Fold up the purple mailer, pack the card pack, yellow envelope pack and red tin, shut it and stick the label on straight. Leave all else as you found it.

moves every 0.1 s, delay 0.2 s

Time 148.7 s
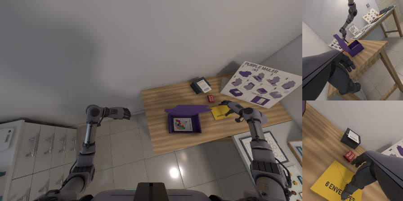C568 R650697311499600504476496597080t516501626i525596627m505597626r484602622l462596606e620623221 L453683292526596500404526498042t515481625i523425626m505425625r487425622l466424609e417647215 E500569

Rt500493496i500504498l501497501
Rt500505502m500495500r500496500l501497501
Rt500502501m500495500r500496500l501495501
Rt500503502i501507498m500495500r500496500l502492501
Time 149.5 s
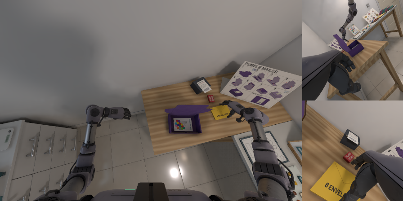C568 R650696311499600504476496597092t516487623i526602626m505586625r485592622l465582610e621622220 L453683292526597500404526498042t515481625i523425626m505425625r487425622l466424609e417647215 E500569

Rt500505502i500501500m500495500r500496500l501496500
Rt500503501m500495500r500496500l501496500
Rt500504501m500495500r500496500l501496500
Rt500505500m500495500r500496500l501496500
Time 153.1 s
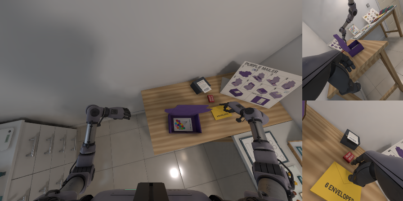C568 R650697311499600504476496597013t516545623i525595627m505551625r488565622l468566610e621622220 L453683292526597500404526498042t515481625i523425626m505425625r487425622l466424609e417647215 E500569

Ri500504498m500499499r500498499l501497500
Rr500495500l501496500
hold
Rt500503498i501506498m500498499r499513501l497512501
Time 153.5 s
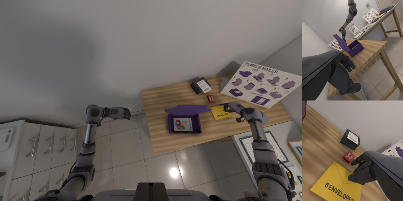C568 R650697311499600504476496597015t515543625i525595627m505551626r488556621l470555609e621622220 L453683292526597500404526498042t515481625i523425626m505425625r487425622l466424609e417647215 E500569

Rt501510495i500503499m500496498r498519500l496519500
Rt501512495i500501500
Rt500501499i501506498m500498499
R500502500t499497501m500500499l499503500
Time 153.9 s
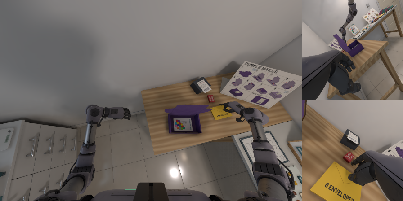C568 R650697311499600504476496597011t516547623i525595627m505551625r487568622l468567610e621622220 L453683292526597500404526498042t515481625i523425626m505425625r487425622l466424609e417647215 E500569

R501513499t497478506i501511496m500518503r499514501l497513499
R502523499t497449503i502518493m500551500r497534497l493533492
R501519499t499430490i503523488m500562492r496545490l492536487
Rt501444484i502519489m500550485r497533490l493530483
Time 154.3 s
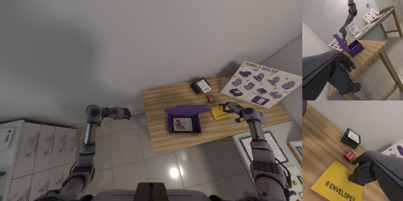C568 R650700311499600504476496597031t515536626i525601626m505562627r486580622l465580609e620623221 L453683292526597500404526498042t515481625i523425626m505425625r487425622l466424609e417647215 E500569

Ri501512491m500526488
Ri501505495m500511494r499508495l498507493
hold
hold
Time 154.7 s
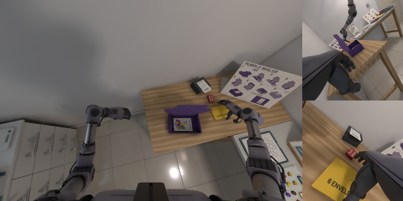C568 R650703311499600504476496597096t515475617i528623614m505622615r482620612l457617592e618625224 L453683292526596500404526498042t515481625i523425626m505425625r487425622l466424609e417647215 E500569

R500500500
hold
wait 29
R500508500t500502504i500497503m500496503r500498502l501496503
R500515500t500505505i499495504m500495504r500496504l501495505
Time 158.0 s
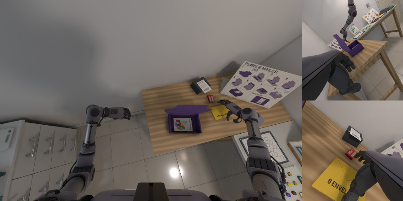C568 R650703311499600504476496597096t515469612i528624612m505624614r482624609l457616592e618625224 L453683292526597500404526498042t515481625i523425626m505425625r487425622l466424609e417647215 E500569

R499516500t500505504i499495504m500495504l501495504
R500512500t500504502i499494504m500495504r501495504l501495504
R501508500i499495504m500495504r501494504l501495503
R500506500i499494503m500494503r501494504l501495503
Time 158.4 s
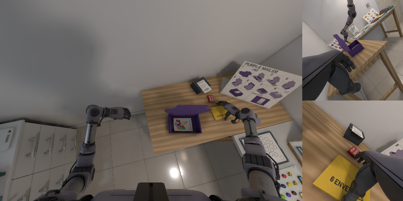C568 R650709311499600504476496597096t515475617i527618617m505618619r483620614l459609598e615626229 L453683292526597501404526498042t515481625i523425626m505425625r487425622l466424609e417647215 E500569

R499503500t500501500i499494504m500494504r501494503l501495503
R500501500t500502500i499494503m500494503r501495503l501496503
Rt500504501i499495503m500495503r500495503
Rt500504502i499494503m500494502r500496503l501497502
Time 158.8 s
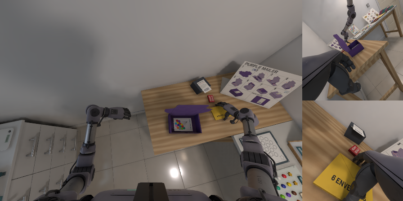C568 R650711311499600504476496597096t515477618i527612621m505612623r483613618l460604602e614627230 L453683292526597500404526498042t515481625i523425626m505425625r487425622l466424609e417647215 E500569

Rt500504502m500494501r500495502l501497502
Rt500506503i499495502m500494501r501494501l501497502
Ri500499500r500495501l501497502
Rt500501500r500495500l501496502
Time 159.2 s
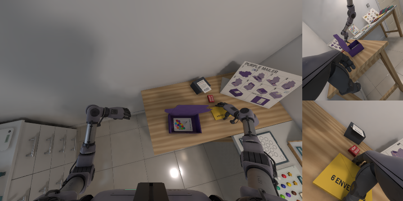C568 R650711311499600504476496597096t515481620i526606624m505607625r484607621l461600605e614627230 L453683292526596500404526498042t515481625i523425626m505425625r487425622l466424609e417647215 E500569

Rm500494501r500499500l501496502
Ri500501500m500494500
Rl501496502
Ri500499500m500499500r500499500l500499500
Rt500509503i500494502m500497501r500498501l499503499
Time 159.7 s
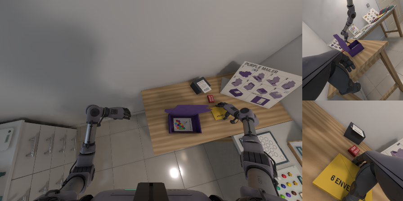C568 R650711311499600505476495597096t516481619i526604625m505603625r484603621l462594607e614627230 L453683292526597501404526498042t515481625i523425626m505425625r487425622l466424609e417647215 E500569

R499501499t500517505i499490503m500495501r500497501
R500500499t500523505i499488503m500492501r500496501
Rt500521504r500497501
Rt500519504i499487503r500496501
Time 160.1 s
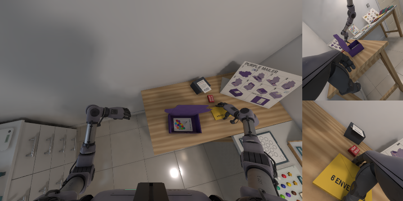C568 R650711311499600504476495597096t516483620i526604625m505603625r484603622l462596606e614627230 L453683292526596501404526498042t515481625i523425626m505425625r487425622l466424609e417647215 E500569

Rm500491501
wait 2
R499500500
R499499500
R499497500
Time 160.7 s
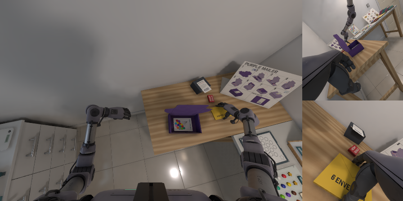C568 R651710311499600504476496597096t516485621i526603625m505603625r484603622l462596606e614626230 L453683292526596500404526498042t515481625i523425626m505425625r487425622l466424609e417647215 E500569

R500495500
R501494500t499517503i499487503
R500492500
R500490500
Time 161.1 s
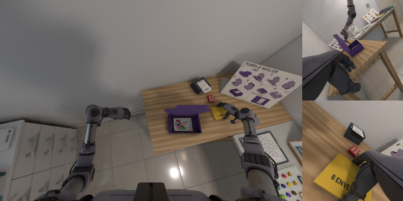C568 R650709311499600504476496597096t516485621i526603625m505603625r484603622l462596606e615626228 L453683292526597500404526498042t515481625i523425626m505425625r487425622l466424609e417647215 E500569

R500487500
R500484500
R500484500
R500489500
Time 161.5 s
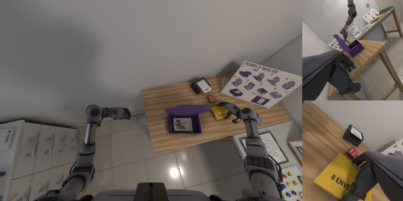C568 R650705311499600504476496597096t515485621i526604625m505603625r484603622l462596606e617625225 L453683292526597500404526498042t515481625i523425626m505425625r487425622l466424609e417647215 E500569

hold
hold
hold
R495487484500505500500
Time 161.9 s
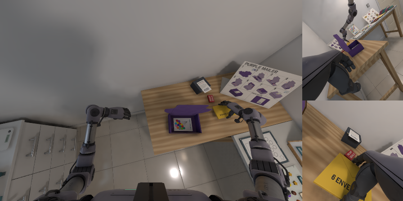C568 R650700311499600504476496597096t515485621i526603625m505603625r484603622l462596606e619623222 L453683292526597500404526498042t515481625i523425626m505425625r487425622l466424609e417647215 E500569

R488474467500510500500
R479475458500509500500
R471481461500508500500
R465487467500506501500t500516503i499486503
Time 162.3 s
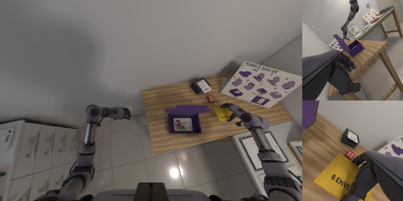C569 R647693302500600504485496599096t515485621i526603625m505603625r484603622l462596606e625617209 L453683292526596500404526498042t515481625i523425626m505425625r487425622l466424609e417647215 E500569

R463492469501504501500
R459495472501503501500
R452496476500503502500
R449497484500503501500
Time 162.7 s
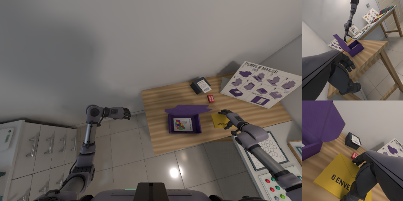C568 R633688288501600504494496600096t515485621i526603625m505603625r484603622l462596606e633600193 L453683292526596500404526498042t515481625i523425626m505425625r487425622l466424609e417647215 E500569

R449498492500502501500
R448498497500501501500
R447499499500501500500
R447500501500501500500
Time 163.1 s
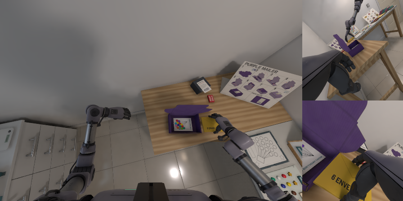C568 R611687282500600504498496600096t515485621i526603625m505603625r484603622l462596606e627606183 L453683292526597500404526498042t515481625i523425626m505425625r487425622l466424609e417647215 E500569

R446502502500501501500t501515503
R447504504500501501500
R448505506
R448506507500501500500
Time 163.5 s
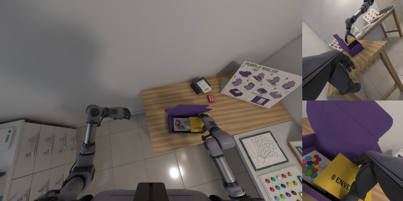C568 R588688282500600505499495600096t516485621i526603625m505603625r484603622l462596606e598632175 L453683292526597500403526498042t515481625i523425626m505425625r487425622l466424609e417647215 E500569

R449506507
R463505505
R483502503
R499500500t499515503
